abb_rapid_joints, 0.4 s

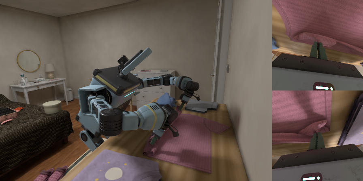R joints 123 45 -96 103 -69 97 -121, 431 -222 843, -43 1 -90, -1 -100 -1, 3. L joints 128 37 -95 83 112 -106 48, 511 230 893, -41 0 -91, 0 -100 0, 6. Torso joints 331. Base. Camera 680 -947 1333, -41 88 -24, 91 42 -4
T_ROB_R: MoveAbsJ [122.8,45.2,-96.3,103.3,-69.2,97.2,-121.4], vmax, fine, tool0;
T_ROB_R: g_MoveTo 3.3;
T_ROB_L: MoveAbsJ [127.6,37.0,-95.1,82.8,112.1,-105.6,47.9], vmax, fine, tool0;
T_ROB_L: g_MoveTo 5.5;
Set_torso [330.8];
Set_base [0.0,0.0,0.0];

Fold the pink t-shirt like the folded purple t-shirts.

T_ROB_R: MoveAbsJ [120.5,40.7,-98.3,92.9,-65.6,100.5,-126.9], vmax, fine, tool0;
T_ROB_R: g_MoveTo 0.6;
T_ROB_L: MoveAbsJ [124.3,27.1,-102.0,62.1,115.2,-108.1,35.9], vmax, fine, tool0;
T_ROB_L: g_MoveTo 7.2;
